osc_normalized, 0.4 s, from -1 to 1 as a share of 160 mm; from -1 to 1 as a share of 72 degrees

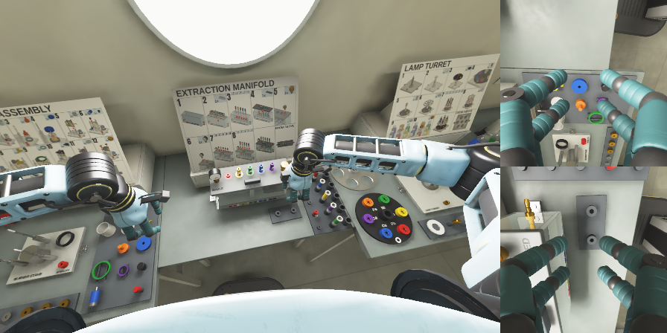R 402 -171 157, 0 0 -100, -100 -9 0, 30, tips 19 -23 131, 19 23 131, -19 23 131, -19 -23 131. L 317 243 220, 0 0 -100, -99 -12 0, 32, tips 19 24 131, 19 -24 131, -19 -24 131, -19 23 131. Base. Head -5 55. Camera 125 -6 717, 57 -5 -82, -9 -100 0

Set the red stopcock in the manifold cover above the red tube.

[-0.173, -0.356, -0.304, 0.004, -0.002, -0.001, 0.45, 0.000, 0.000, 0.000, 0.000, 0.000, 0.000, 0.000, 0.000, 0.000, 0.000, 0.000, 0.000, -0.001, -0.002, 0.001, 0.000, 0.000, 0.000, 0.43, 0.000, 0.000, 0.000, 0.000, 0.000, 0.000, 0.000, 0.000, 0.000, 0.000, 0.000, 0.000, 0.000, 0.000, 0.000, 0.000, 0.000]
